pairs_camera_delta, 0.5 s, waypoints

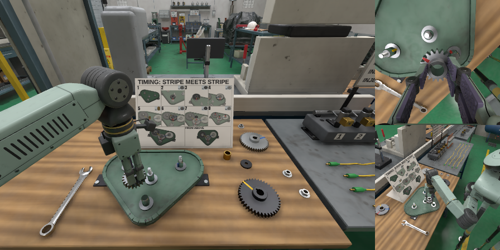R -154 128 442, -1 82 57, 61 46 -65, 35. Base. Camera 484, 0 -82 -57

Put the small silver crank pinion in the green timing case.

position x=+34 y=+47 z=-8 rotation rx=-0.3 ry=+2.7 rz=+1.3 grip=-10 | base forward=+0 left=+0 turn_left=+0.0
